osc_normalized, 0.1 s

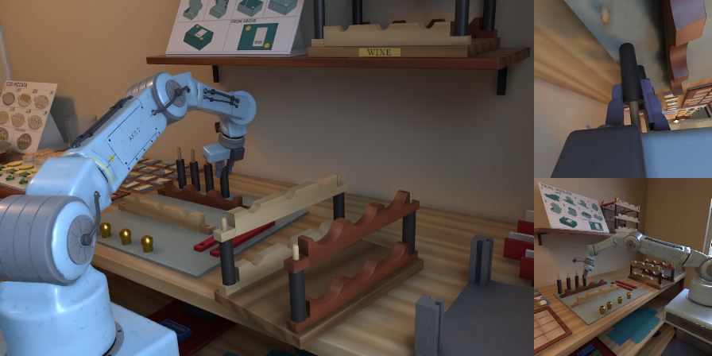R 745 297 83, 9 36 -93, -97 25 0, 22. Camera -258 -655 492, 74 60 -30, 61 -79 -6

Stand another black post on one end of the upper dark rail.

[-0.001, -0.003, 0.028, 0.000, 0.000, 0.000, 0.99]
